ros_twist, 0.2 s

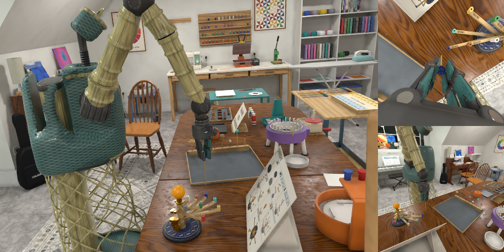R 507 -429 989, 1 0 -100, -98 -22 -1, 16. Base. Camera 132 -1646 1560, 24 92 -32, 96 -27 -8

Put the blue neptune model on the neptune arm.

twist: {linear: {x: -0.050, y: -0.136, z: -0.007}, angular: {x: 0.01, y: -0.03, z: 0.04}}
gripper: {position: 0.000}
cmd_vel: {linear: {x: 0.000, y: 0.000}, angular: {z: 0.00}}
